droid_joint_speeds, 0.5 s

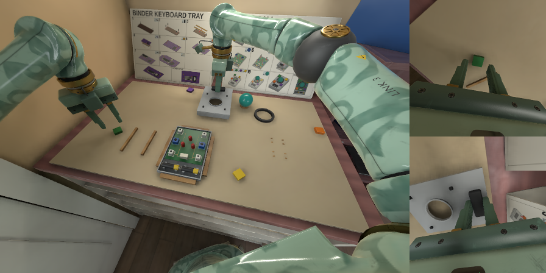R joints 115 18 -104 44 138 -108 -4, 694 -217 48, 0 0 -100, 89 -45 0, 22. L joints 96 31 -66 87 134 -139 -56, 588 182 57, -1 -1 -100, 32 -95 1, 38. Torso joints 189. Base. Head -16 51. Camera 210 -21 364, 60 -17 -78, -27 -96 0

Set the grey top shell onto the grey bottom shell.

[0.10, 0.03, 0.04, 0.09, 0.08, -0.15, 0.02, 1.00, 0.00, 0.00, 0.00, 0.00, 0.00, 0.00, 0.00, 0.65, 0.000, 0.000, 0.000, 0.000, 0.00, 0.00]
